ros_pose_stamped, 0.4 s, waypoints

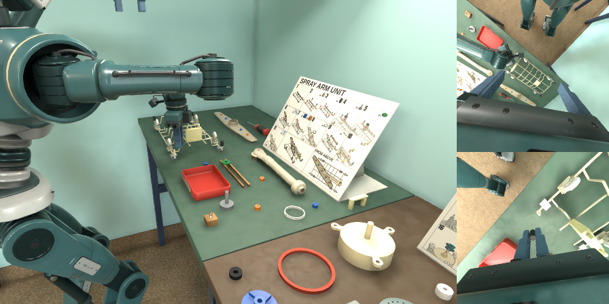R 391 -160 80, 1 -1 -100, 84 54 0, 12. L 351 -27 493, 0 2 -100, -1 100 2, 110. Base. Camera -179 -884 466, 68 60 -42, 66 -75 0
right_pose: {position: {x: 0.3910, y: -0.1604, z: 0.0804}, orientation: {x: 0.477, y: 0.879, z: -0.002, w: 0.005}}
right_gripper: {position: 0.0117}
left_pose: {position: {x: 0.3509, y: -0.0265, z: 0.4928}, orientation: {x: 0.007, y: -1.000, z: -0.009, w: 0.002}}
left_gripper: {position: 0.1100}
base: {forward: 0.0000, left: 0.0000, turn_left: 0.000}

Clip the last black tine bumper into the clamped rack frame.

right_pose: {position: {x: 0.3950, y: -0.1258, z: 0.0720}, orientation: {x: 0.477, y: 0.879, z: 0.001, w: 0.005}}
right_gripper: {position: 0.0000}
left_pose: {position: {x: 0.3510, y: -0.0267, z: 0.4929}, orientation: {x: 0.007, y: -1.000, z: -0.008, w: 0.002}}
base: {forward: 0.0001, left: 0.0000, turn_left: 0.000}
